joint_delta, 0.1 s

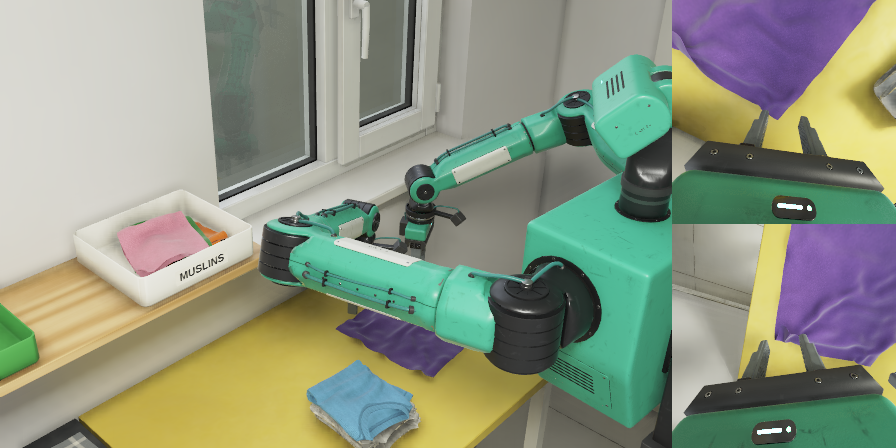R joints 94 29 -117 85 97 -65 22, 650 -170 866, 0 0 -100, -52 85 0, 44. L joints 89 18 -109 83 91 -71 -83, 630 48 869, 1 1 -100, -52 85 0, 44. Torso joints 651. Base. Camera -458 1077 1907, 65 -58 -49, -67 -75 0

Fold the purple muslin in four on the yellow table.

R503511504518493497424500 L512507489524506505589500 T499 B500500500
